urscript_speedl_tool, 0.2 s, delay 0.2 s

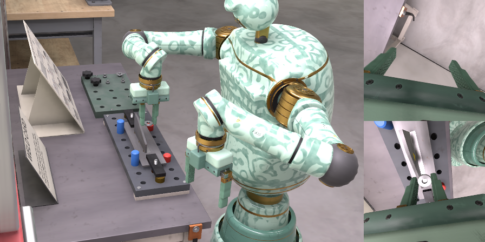R -50 830 1562, -1 100 1, 95 0 31, 27. L 107 769 1119, 1 100 0, 62 -1 -79, 110. Base. Camera 965, 3 47 88, 100 -6 0

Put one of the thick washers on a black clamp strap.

speedl(in_tool([-0.232, -0.021, 0.065, 0.00, 0.00, 0.00]), a=5) # right
rq_move(253) # right
speedl(in_tool([0.000, 0.000, 0.000, 0.00, 0.00, 0.00]), a=5) # left
rq_move(0) # left
set_base([0.000, 0.000, 0.00])
